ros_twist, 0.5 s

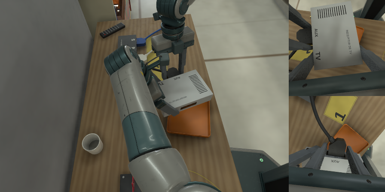R 539 -276 171, -6 12 -99, -88 -47 -1, 58. L 555 -176 161, -42 -22 -88, -46 89 0, 121. Camera 552 171 712, 13 -53 -84, -99 -12 -7

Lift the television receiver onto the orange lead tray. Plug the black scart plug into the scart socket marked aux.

right_twist: {linear: {x: 0.004, y: -0.007, z: 0.019}, angular: {x: 0.00, y: 0.00, z: 0.00}}
right_gripper: {position: 0.058}
left_twist: {linear: {x: 0.001, y: 0.001, z: 0.000}, angular: {x: 0.00, y: 0.00, z: 0.00}}
left_gripper: {position: 0.111}
